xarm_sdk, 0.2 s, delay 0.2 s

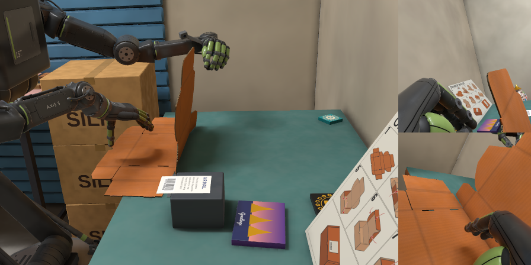R 392 -60 852, 4 29 -96, 73 65 23, 96, tips 20 -10 124, 21 104 125, 4 107 125, -12 108 121, -29 105 102. L 621 113 1009, -11 -81 -58, -43 56 -71, 0, tips 12 -43 121, 22 -50 125, 4 -51 126, -12 -51 122, -27 -53 109. Base. Camera 720 -1142 1297, -10 92 -38, 99 9 -5
right.set_servo_cartesian([391.7, -60.0, 851.7, 166.6, -10.7, 134.1])
right.set_gripper_position(850)
right.move_thumb(19.6, -10.2, 123.8)
right.move_index(20.8, 103.5, 124.9)
right.move_middle(4.0, 107.2, 125.2)
right.move_ring(-12.4, 107.6, 121.4)
right.move_little(-29.2, 104.6, 101.8)
left.set_servo_cartesian([620.6, 113.3, 1009.0, -129.4, -23.9, -169.1])
left.set_gripper_position(0)
left.move_thumb(12.1, -43.3, 121.4)
left.move_index(21.9, -49.8, 125.2)
left.move_middle(3.5, -50.8, 125.6)
left.move_ring(-12.3, -51.0, 121.7)
left.move_little(-27.0, -52.8, 109.2)
base.move(0.0, 0.0, 0.0)

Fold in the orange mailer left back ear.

right.set_servo_cartesian([412.8, -61.6, 848.6, 170.0, -6.7, 146.0])
right.move_thumb(15.3, -12.3, 123.3)
right.move_index(21.0, 105.6, 123.9)
right.move_middle(3.9, 106.8, 125.3)
right.move_ring(-12.5, 107.4, 121.3)
right.move_little(-28.2, 104.9, 102.2)
left.set_servo_cartesian([604.7, 148.7, 976.5, -139.3, -27.2, -154.9])
left.set_gripper_position(326)
left.move_thumb(10.8, -16.8, 123.4)
left.move_index(22.6, -72.2, 126.4)
left.move_middle(3.4, -72.9, 126.2)
left.move_ring(-12.9, -77.1, 122.3)
left.move_little(-28.7, -74.9, 109.9)
